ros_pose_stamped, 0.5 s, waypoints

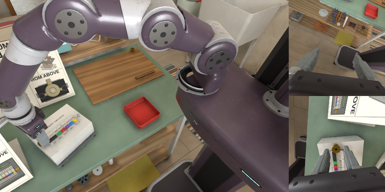R 522 -395 921, 1 1 -100, 42 -91 0, 40. L 315 208 1030, 9 -63 -77, -98 -20 6, 94. Base. Camera 430 30 1489, -41 -52 -75, -82 57 5
right_pose: {position: {x: 0.5216, y: -0.3946, z: 0.9206}, orientation: {x: -0.977, y: -0.213, z: -0.008, w: 0.002}}
right_gripper: {position: 0.0396}
left_pose: {position: {x: 0.3151, y: 0.2081, z: 1.0298}, orientation: {x: 0.736, y: -0.587, z: 0.244, w: 0.233}}
left_gripper: {position: 0.0940}
base: {forward: 0.0000, left: 0.0000, turn_left: 0.000}

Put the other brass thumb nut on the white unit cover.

right_pose: {position: {x: 0.4550, y: -0.4722, z: 0.9499}, orientation: {x: -0.969, y: -0.217, z: -0.112, w: -0.021}}
right_gripper: {position: 0.0417}
left_pose: {position: {x: 0.3142, y: 0.2086, z: 1.0299}, orientation: {x: 0.736, y: -0.587, z: 0.244, w: 0.233}}
base: {forward: 0.0000, left: -0.0003, turn_left: 0.001}
